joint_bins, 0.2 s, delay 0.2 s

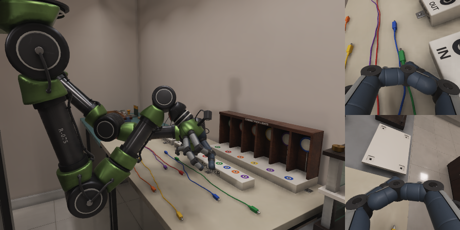R joints 0 6 135 148 103 -57, 445 -391 176, -10 -82 -57, -90 -17 40, 0, tips 0 -11 146, 12 -22 97, -12 24 146. L joints -36 40 55 135 86 -7, 632 27 38, -6 82 -57, 89 -21 -39, 0, tips 0 11 146, 12 21 98, -12 -25 146. Torso joints 552. Base. Camera 83 -842 419, 48 86 -19, 87 -49 0

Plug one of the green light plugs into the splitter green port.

128 128 128 128 128 128 0 128 128 128 128 128 128 128 128 128 131 117 143 130 124 120 0 128 128 128 128 128 128 128 128 128 128 128 128 128
